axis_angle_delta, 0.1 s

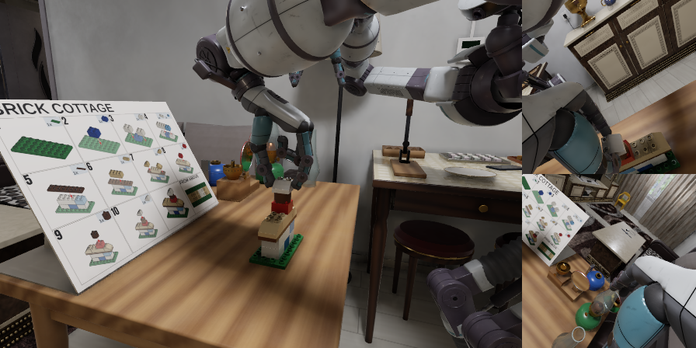R 579 -198 1094, 0 0 -100, 100 0 0, 119, tips 21 -14 152, 30 130 154, 6 130 155. L 677 253 891, -1 2 -100, 98 -21 -2, 15, tips 21 -35 153, 23 -85 154, 9 -55 78. Camera 673 792 1024, 8 -97 -23, -100 -8 1

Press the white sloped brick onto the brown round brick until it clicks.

right position: 0.0 0.0 0.0; thumb: 0.0 0.0 0.0; index: 0.0 0.0 0.0; middle: 0.0 0.0 0.0
left position: 0.0 -0.1 0.5; gripper: 1.7; thumb: 0.0 0.2 0.0; index: -0.1 -0.2 0.0; middle: 0.0 0.0 0.0
